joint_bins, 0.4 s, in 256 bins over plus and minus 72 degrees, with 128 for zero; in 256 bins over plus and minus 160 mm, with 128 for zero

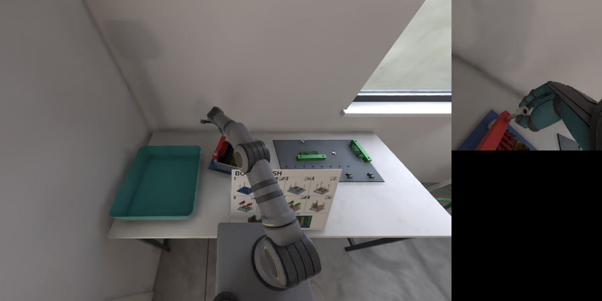R joints -18 62 9 46 -43 49 62, 681 178 147, 2 -1 -100, 94 -34 2, 13, tips 13 27 104, 20 51 106, 5 53 105. Torso joints 581. Base. Head 0 50. Camera 17 159 749, 64 0 -77, 0 -100 0

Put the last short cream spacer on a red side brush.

127 133 126 128 127 123 132 0 128 128 128 128 128 128 128 128 128 128 128 128 128 128 128
